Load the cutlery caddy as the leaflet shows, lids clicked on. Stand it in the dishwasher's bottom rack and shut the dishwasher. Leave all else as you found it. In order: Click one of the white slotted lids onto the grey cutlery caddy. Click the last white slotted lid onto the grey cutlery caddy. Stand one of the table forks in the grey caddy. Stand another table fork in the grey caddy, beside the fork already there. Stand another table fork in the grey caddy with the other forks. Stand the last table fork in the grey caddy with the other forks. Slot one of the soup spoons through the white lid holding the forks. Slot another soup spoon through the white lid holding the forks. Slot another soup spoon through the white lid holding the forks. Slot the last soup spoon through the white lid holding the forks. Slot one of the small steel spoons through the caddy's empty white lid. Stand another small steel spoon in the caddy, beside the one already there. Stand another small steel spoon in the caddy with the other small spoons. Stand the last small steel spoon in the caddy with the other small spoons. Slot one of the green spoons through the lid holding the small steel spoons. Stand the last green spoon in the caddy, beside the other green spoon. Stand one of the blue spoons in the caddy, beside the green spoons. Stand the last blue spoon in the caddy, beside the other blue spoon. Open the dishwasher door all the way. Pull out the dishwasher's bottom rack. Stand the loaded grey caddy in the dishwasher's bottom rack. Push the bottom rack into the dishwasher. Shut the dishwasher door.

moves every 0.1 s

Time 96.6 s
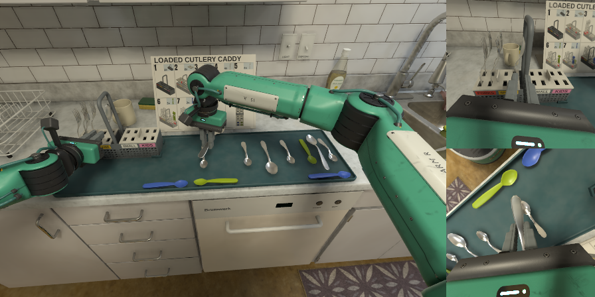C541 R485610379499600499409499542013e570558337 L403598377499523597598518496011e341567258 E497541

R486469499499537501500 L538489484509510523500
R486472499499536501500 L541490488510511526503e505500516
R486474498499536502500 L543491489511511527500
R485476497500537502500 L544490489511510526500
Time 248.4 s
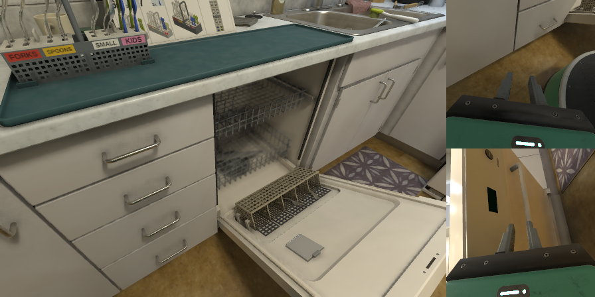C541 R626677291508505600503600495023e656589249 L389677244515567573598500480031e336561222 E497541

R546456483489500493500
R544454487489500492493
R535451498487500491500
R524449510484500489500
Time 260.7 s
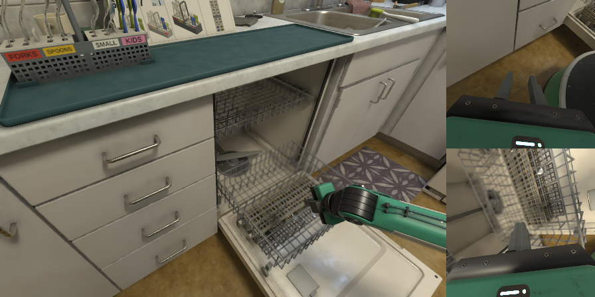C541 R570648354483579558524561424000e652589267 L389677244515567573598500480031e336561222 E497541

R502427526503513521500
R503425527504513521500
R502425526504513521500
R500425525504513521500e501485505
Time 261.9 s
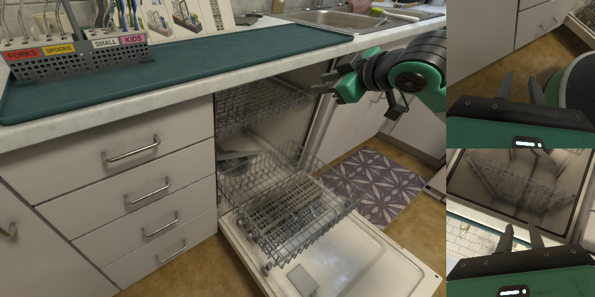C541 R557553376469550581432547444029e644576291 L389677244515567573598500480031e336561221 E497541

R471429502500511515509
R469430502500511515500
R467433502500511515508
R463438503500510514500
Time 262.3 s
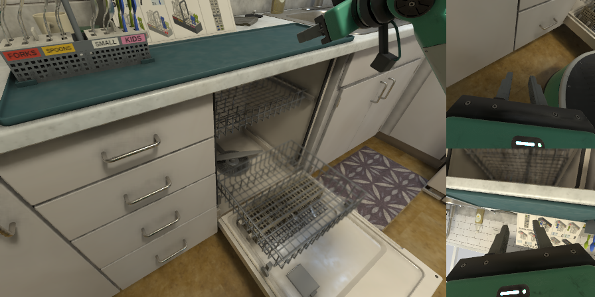C541 R544524378472544585415530456046e627566313 L389677244515567573598500480031e336561221 E497541

R459443503500509512500e451459537
R455450504500508510500
R451455504500507510500
R447463506500506509500
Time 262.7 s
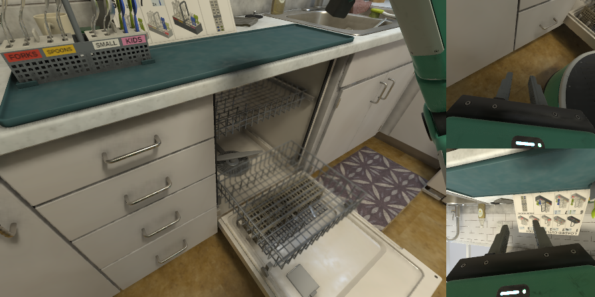C541 R523504380475541588407515466046e605549327 L389678244515567573598500480031e336562221 E497541

R443467506500506508500
R440471506501505507500
R438472507501505507500
R440474507501505507500e443471503
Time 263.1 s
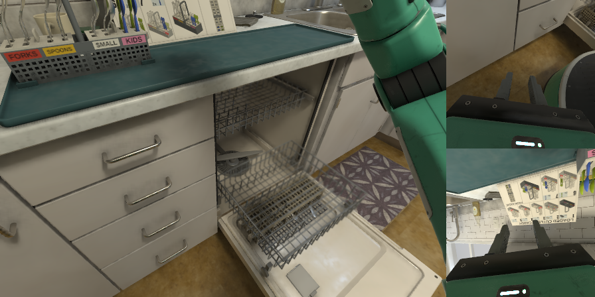C541 R500493383478539589404507473046e579536333 L389678244515567573598500480031e336562221 E497541

R445477506501504506500
R459482504501503504500
R474488503500501503500
R490494502
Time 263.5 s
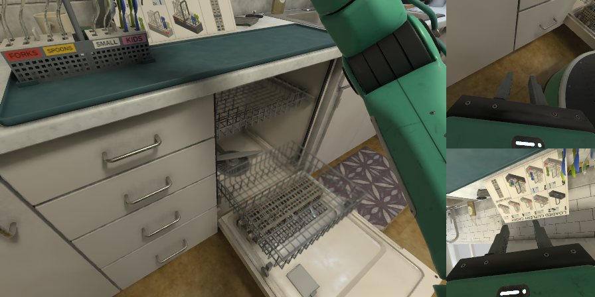C541 R481485386479538590403500478046e562527332 L390677244515567573598500480031e337561221 E497541

hold
R502499499501500500500
hold
B500500501
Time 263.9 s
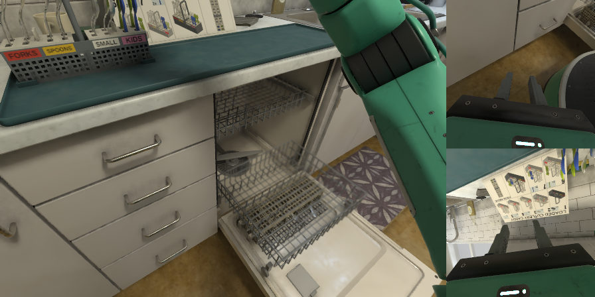C541 R481485386479537590403500478046e561527332 L390677244515567573598500480031e337561221 E497541

B500500509
B500500524
B500500541
B500500555
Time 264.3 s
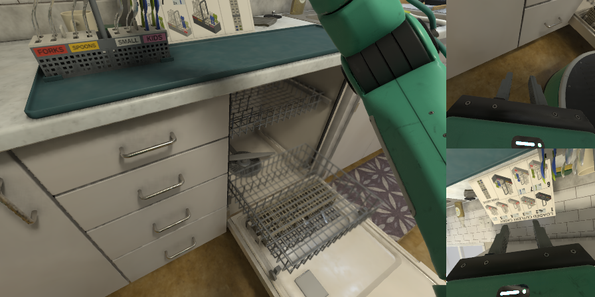C541 R481485386479537590403500478046e563527331 L389677244515567573598500480031e337561224 E497541

B500500563
B500500567
B500500563
B500500556
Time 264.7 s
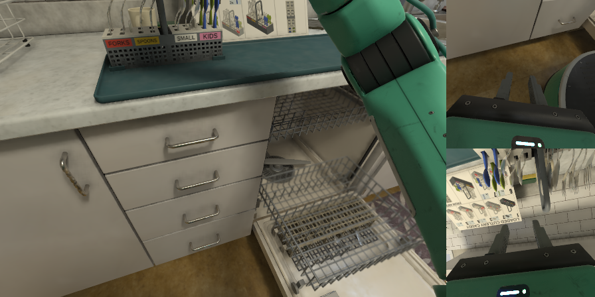C541 R481485386479537590403500478046e563527331 L390677244515567573598500480031e337561225 E497541

B500500544
B500500528
hold
hold
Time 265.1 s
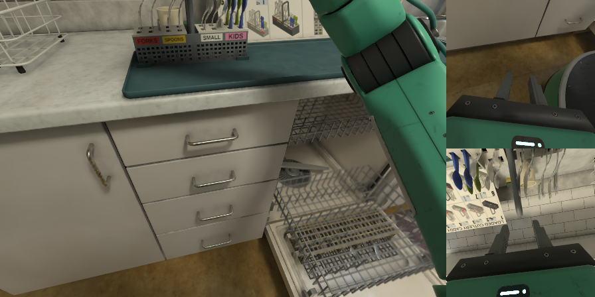C541 R481485386480537590402500478046e561527332 L390677244515567573598500480031e337561221 E497541

hold
hold
R499501503500500500494
R498503509
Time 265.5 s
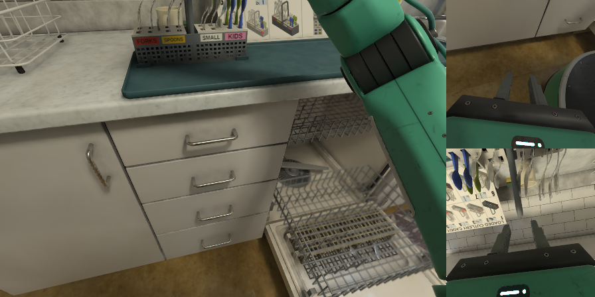C541 R481486387480538590403500478040e561527332 L390677244515567573598500480031e337561221 E497541

R496507517
R495509521
R495509522
R496508521
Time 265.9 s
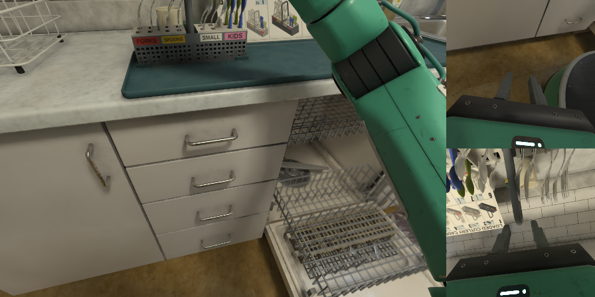C541 R478490396480538590402500478040e558529333 L390677244515567573598500480031e337561221 E497541

R497507520
R497507518
R498505514
R499503509
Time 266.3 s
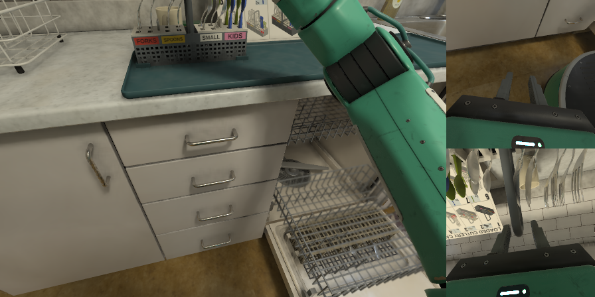C541 R476493404480538590402500478040e556531333 L390677244515567573598500480031e337561221 E497541

R500501504
hold
hold
R502499498500500500460
hold
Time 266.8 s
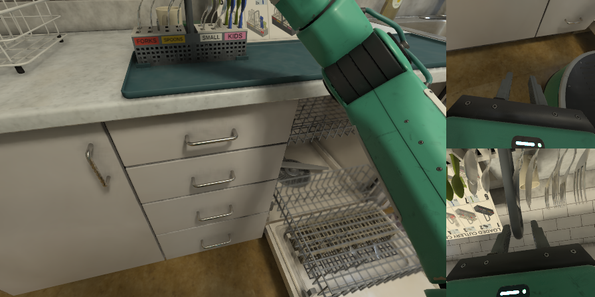C541 R476493404480538590403500478036e555532333 L390677244515567573598500480031e337561221 E497541

R501499499
hold
hold
hold
R501496499
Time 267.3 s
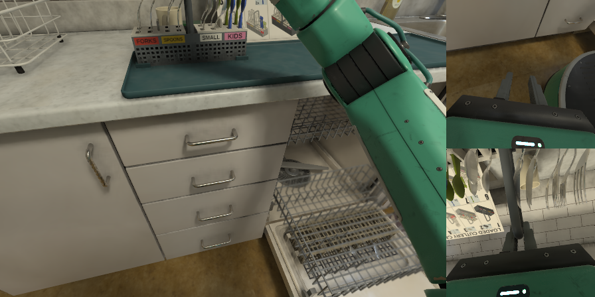C541 R476493404480538590403500478012e555532333 L390677244515567573598500480031e337561221 E497541

R501493499
R501488498
R502482496501500501500
R502477494
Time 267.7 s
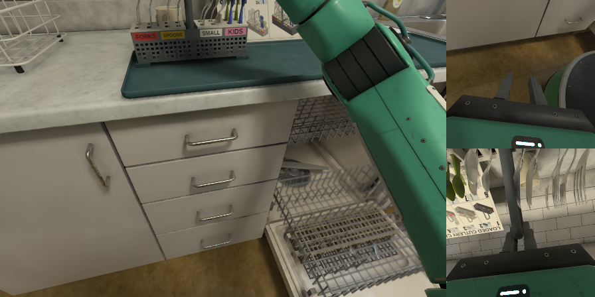C541 R476490404480538590403501478012e554529332 L390677243515567573598500480031e337561221 E497541

R503475490
R505480482e502489496
R508487475501500501500e510494498
R509493470e512498500
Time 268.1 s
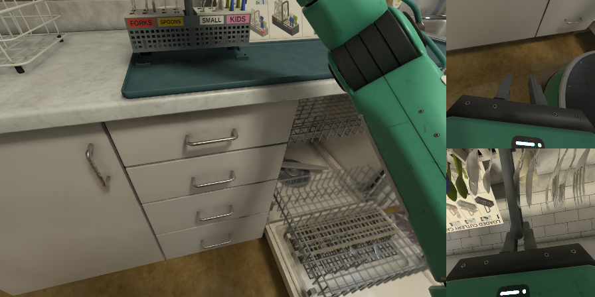C541 R478483398479538590403500478012e555525331 L390677243515567573598500480031e337561221 E497541

R508495469
R507495474
R505497482
R503497491
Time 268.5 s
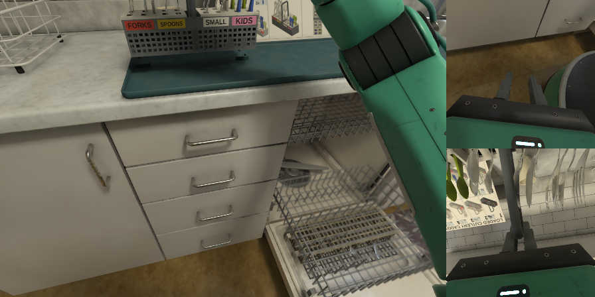C541 R480482388479538590403500477012e559525331 L390677243515567573598500480031e337561221 E497541

hold
R502497498
hold
hold
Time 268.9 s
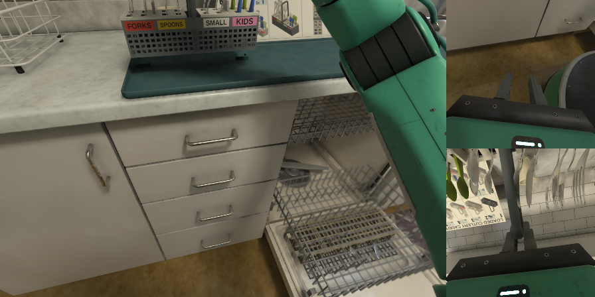C541 R480482387479537590403500478012e559525331 L390677243515567573598500480031e337561221 E497541

B500500491
B500500475
B500500458
B500500445
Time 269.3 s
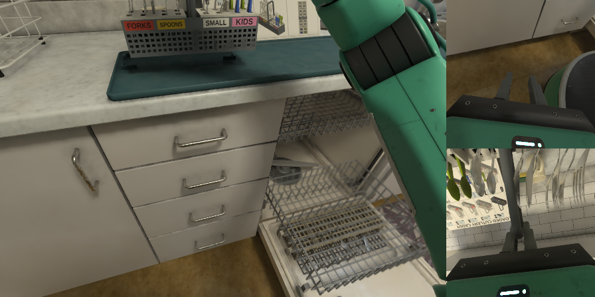C541 R480482387479537590403500478012e559525331 L390677243515567573598500480031e337561221 E497541

B500500437
B500500433
B500500435
B500500444
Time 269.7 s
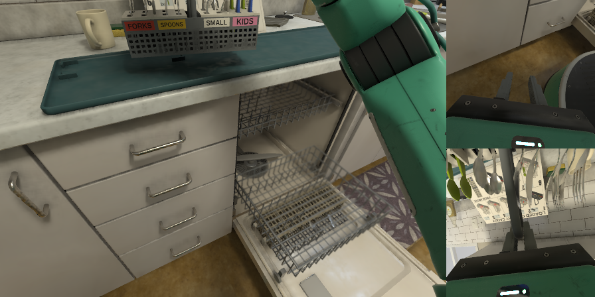C541 R480482387479537590403500478012e559525331 L390677243515567573598500480031e337561221 E497541

B500500457
B500500472
hold
hold
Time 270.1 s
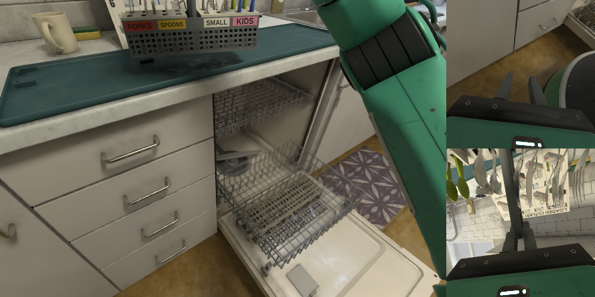C541 R480482387479538590403500477012e559525331 L389677243515567573598500480031e336561221 E497541

hold
hold
R510497495500499501500
R519497491500497501500
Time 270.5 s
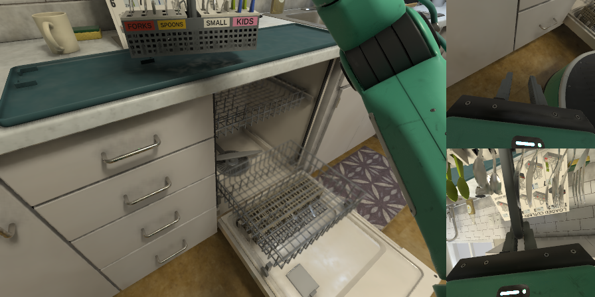C541 R481482387479538590403500477012e560525331 L390677243515567573598500480031e337561221 E497541

R535497486500494500500
R548498483501492500500
R556497480501492501500
R558498479501491501500
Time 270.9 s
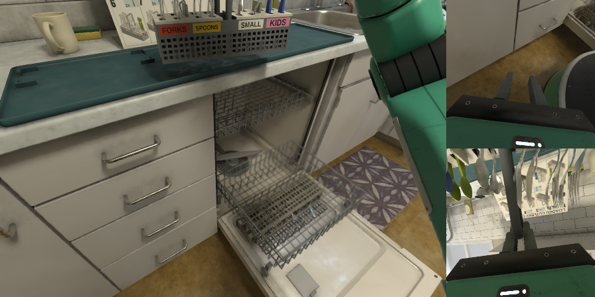C541 R499482380469538587406500467012e576531332 L389677243515567573598500480031e336561221 E497541

R557498478501491501500e551518493
R558499479501491501500e549519491
R556502481501492501500e545523490
R554507485501493501500
